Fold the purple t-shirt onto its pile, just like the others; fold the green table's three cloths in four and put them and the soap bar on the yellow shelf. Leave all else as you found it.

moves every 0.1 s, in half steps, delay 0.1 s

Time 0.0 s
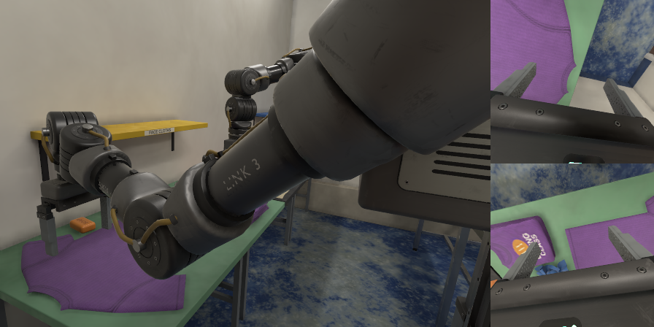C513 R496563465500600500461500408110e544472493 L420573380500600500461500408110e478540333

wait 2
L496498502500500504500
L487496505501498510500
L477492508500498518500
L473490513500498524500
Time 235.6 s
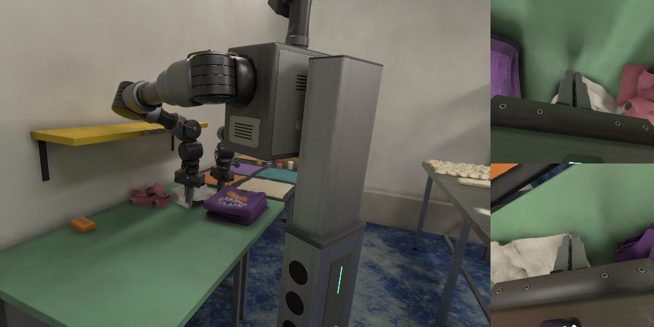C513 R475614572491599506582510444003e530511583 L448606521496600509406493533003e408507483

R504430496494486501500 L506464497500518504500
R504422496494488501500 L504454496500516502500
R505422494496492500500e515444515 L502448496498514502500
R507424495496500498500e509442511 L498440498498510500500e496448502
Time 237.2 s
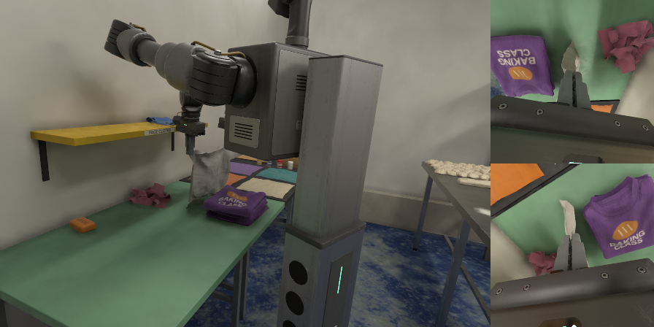C513 R483554565491600501579507439003e542465588 L448554519497600508421493560003e407462477

R518432478500514500500 L494430497500514500500e507430467
R516444479500514500500 L494444497500514500500e509442471
R512460483500512500500e509464487 L492460497500512500500e504464478
R505480492e505474490
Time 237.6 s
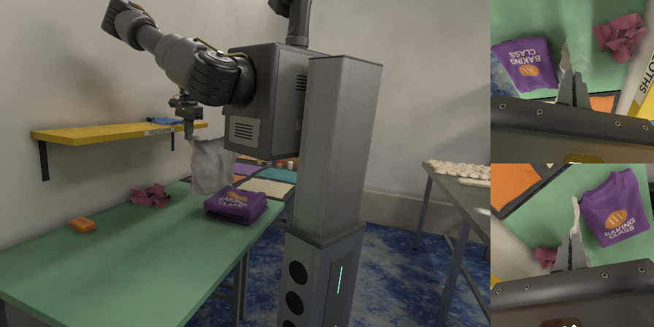C513 R487540561491600501573508432003e546454586 L447540519498600509427493568003e408450471

L498494502
L500500502
hold
hold
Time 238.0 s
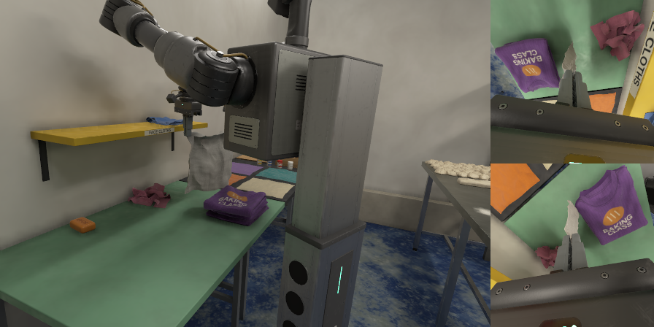C513 R487538560491600501571507430003e546451585 L446538519498600509429493570003e409448470

hold
R500500498 L500500498
L500500498
L500500498
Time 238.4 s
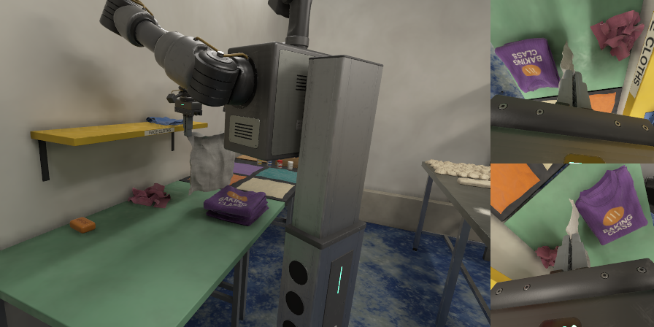C513 R487538560491600501571507430003e546451585 L446538519498600509429493570003e409448470

hold
hold
hold
hold
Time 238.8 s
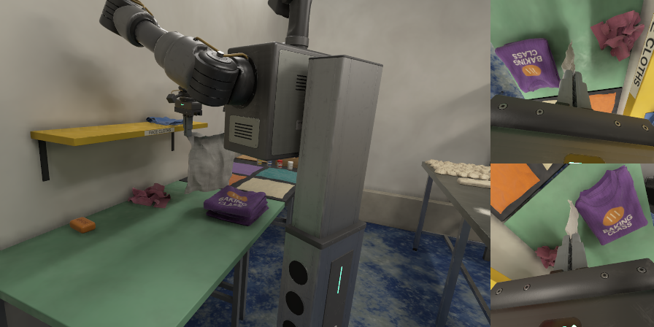C513 R487538560491600501571507430003e546451585 L446538518498600509429493570003e408448470

hold
hold
hold
hold
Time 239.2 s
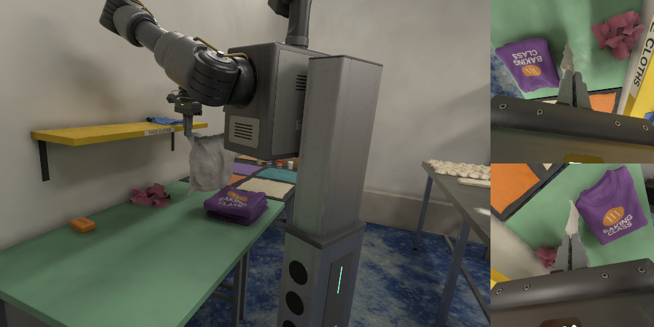C513 R487538560491600501571507430003e546451585 L446538518498600509429493570003e408448470

hold
hold
hold
B498500505
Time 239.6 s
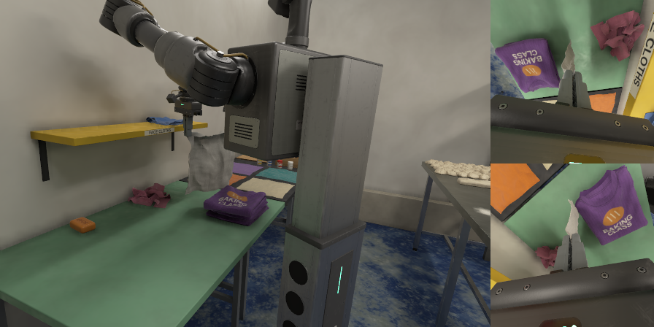C513 R487538560491600501571507430003e546451585 L446538518498600509429493570003e408448470

B494500517
B488500533
R499496494 L499498494 B482499547
B478499559
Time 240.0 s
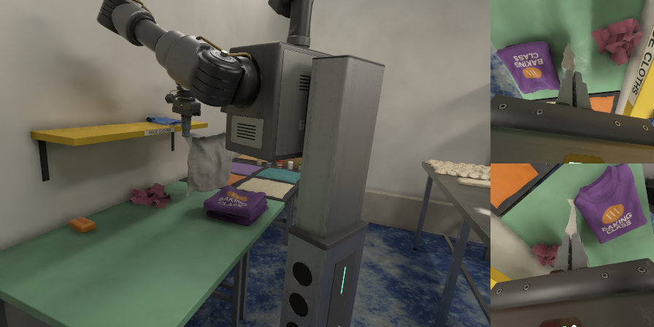C513 R484538556491600501574507433003e542451583 L445538513498600508426493566003e409448462

R499496492 L499498492 B476499565
B473498570
L502500500 B472498573
R502500500 B474498570
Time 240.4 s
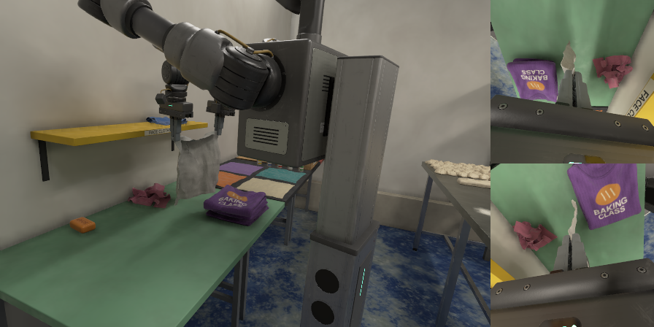C513 R471538535491600499585507448003e523451573 L441538485497600508414493551003e416448429

B476498564
B479499555
B484499542
R501502506 L499500506 B489499529
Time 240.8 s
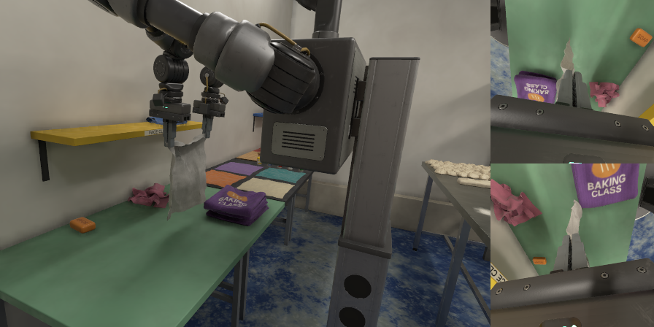C513 R464538512491600498594507466003e506451560 L444538457495600507406493533003e430448397

L499500508 B494500515
R499502506 L499500506
hold
R500500502
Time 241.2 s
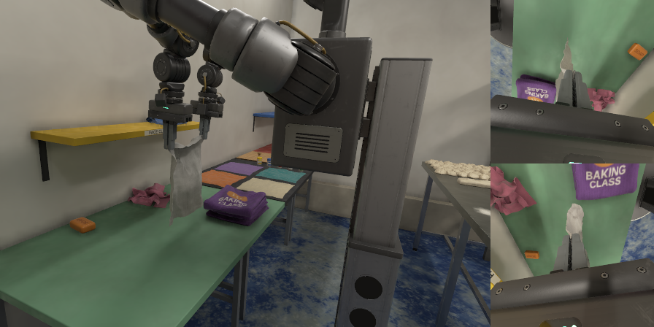C513 R463538506491600497596507471003e503451556 L446538450494600507404493528003e436448389

hold
hold
hold
hold
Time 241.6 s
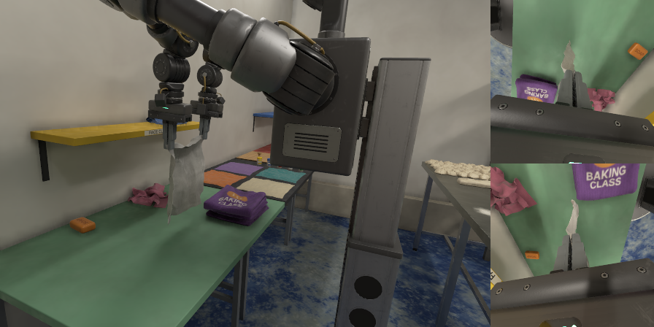C513 R463538506491600497595507471003e503451556 L446538450495600507404493528003e435448390

hold
hold
hold
hold
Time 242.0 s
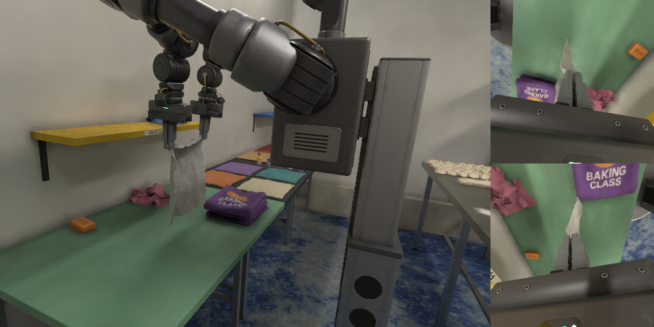C513 R462538506491600497596507471003e503451556 L446538450495600507404493528003e435448390

hold
hold
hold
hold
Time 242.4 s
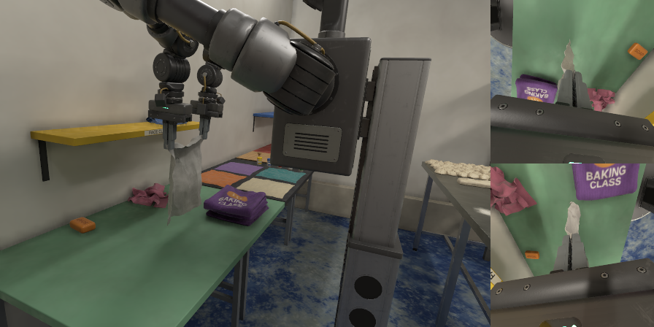C513 R463538506491600497596507471003e503451556 L446538450495600507404493528003e435448390

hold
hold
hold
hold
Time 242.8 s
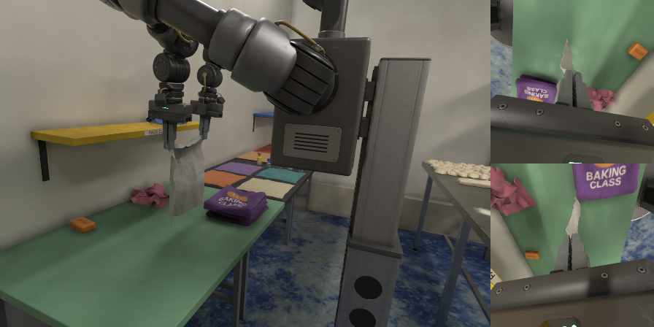C513 R463538506491600497596507471003e503451556 L446538450495600507404493528003e435448390

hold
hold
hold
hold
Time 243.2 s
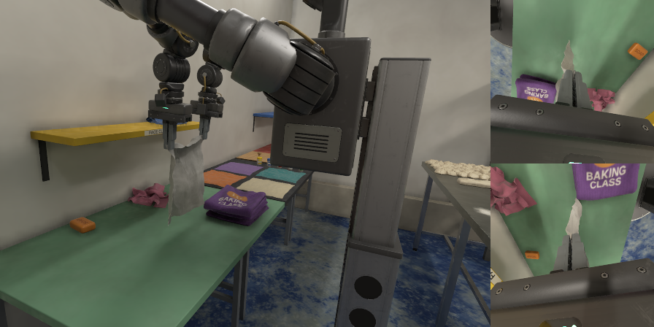C513 R463538506491600497596507471003e503451556 L446538450495600507404493528003e435448390

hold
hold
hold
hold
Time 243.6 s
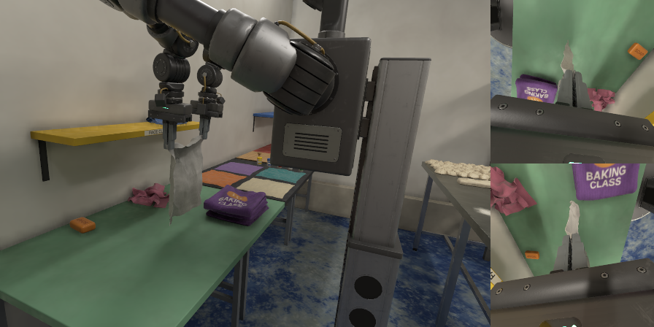C513 R463538506491600497596507471003e503451556 L446538450495600507404493528003e435448390

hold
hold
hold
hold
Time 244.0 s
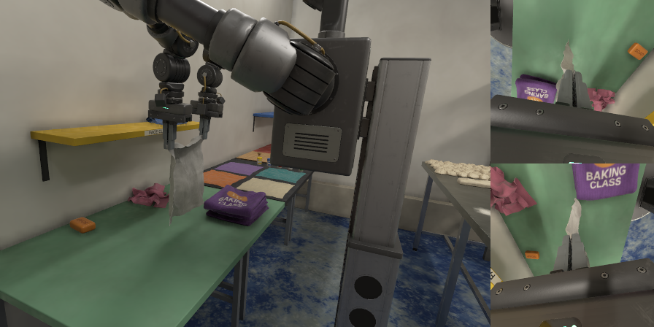C513 R463538506491600497596507471003e503451556 L446538450495600507404493528003e435448390

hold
R491502489500502500500 L487502491500502500500
R478502476 L472504479
R465506462500504500500 L457506468500504500500
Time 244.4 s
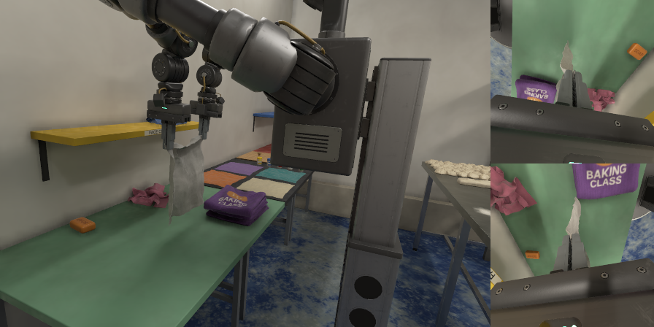C513 R461538505491600497595507470003e502451555 L444538449495600507405493529003e435448389

R458508456500506500500 L448510461500506500500
R456512454500508500500 L444514458500506500500
R458514456500508500500 L444516460500506500500
R460518460500506500500 L445518465500506500500
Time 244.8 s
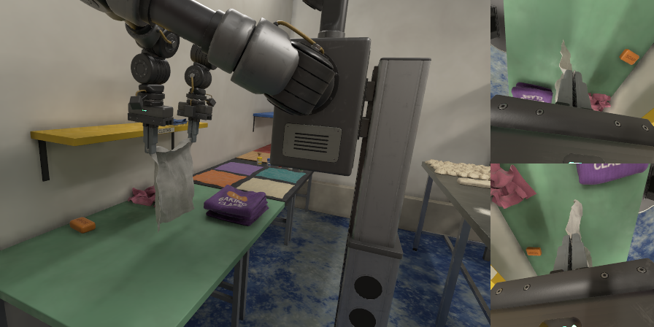C513 R453540496492600498594507466003e495453546 L434540441495600507406493533003e433451380

R459522462500506500500 L445520467500506500500
R457526464500506500500 L445526469500506500500e495518471
R459530466 L447532471500506500500e494520479
R467540471498504500500 L456540474500506500500e492528483
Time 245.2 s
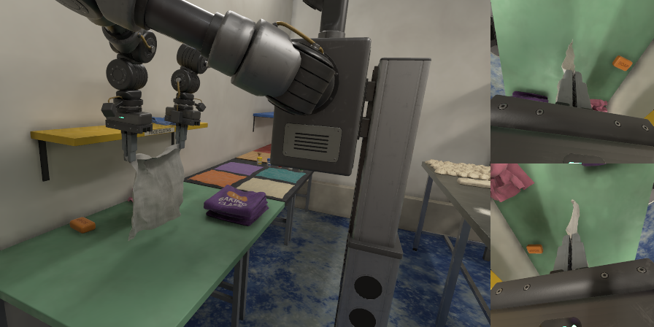C513 R444545488493600498592506462003e488457536 L422545434496600507407494537003e432456372

R476548474498506500500 L470546475500506500500e491530487
R503552474 L498550478
R527548474 L524548476
R541546476502500502500e494524501 L543548476500500502500
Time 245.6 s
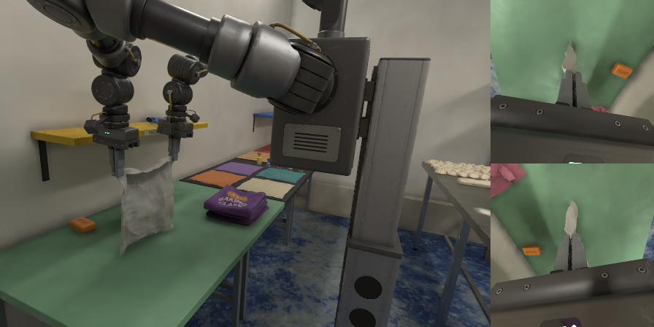C513 R442555482493600497591505460003e483464529 L418555429497600507409494540003e430461369

R544546478502500504500e494520497 L544546478502500504500
R544546480501500506500e494524499 L544546480503500506500
R546548480503500506500 L544548478503500506500
R546548480503502506500 L544548478503500506500
